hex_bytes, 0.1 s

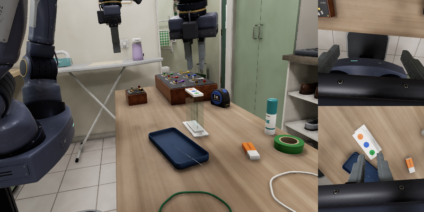R 91 82 588, 7 98 21, 94 0 -35, 20. L -141 32 747, 0 100 0, 19 0 -98, 110. Camera 278, -2 31 95, 100 7 0

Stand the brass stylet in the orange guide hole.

800800800800800800D19800800800800800800000
